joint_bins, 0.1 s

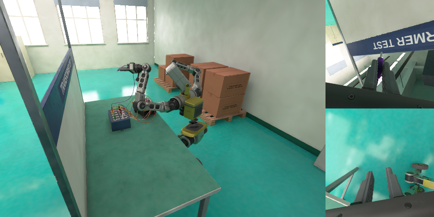R joints 139 47 -117 83 108 -109 -76, 450 -337 262, 5 -20 -98, -97 -26 0, 24. L joints 141 73 -64 104 51 -103 1, 329 490 544, 83 55 -10, -44 76 48, 10. Torso joints 269. Base. Camera -777 1205 858, 60 -66 -46, -73 -68 2

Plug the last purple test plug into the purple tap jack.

128 128 128 128 128 128 128 57 126 117 133 126 132 119 156 1 128 128 128 128
